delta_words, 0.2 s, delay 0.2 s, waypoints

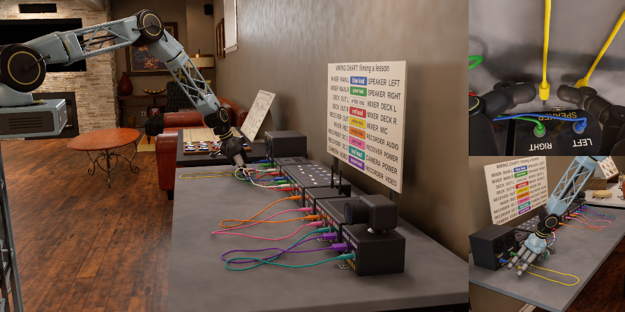R 32 455 1860, 41 90 16, -14 -11 98, 25, tips 0 -25 158, 30 125 157, 0 23 160, -30 122 159. Camera 469, -1 20 98, 100 3 0

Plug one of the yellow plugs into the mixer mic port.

R down 10 near 1 tipaway 0 open 1t500500500i500500500m500500500r500503497
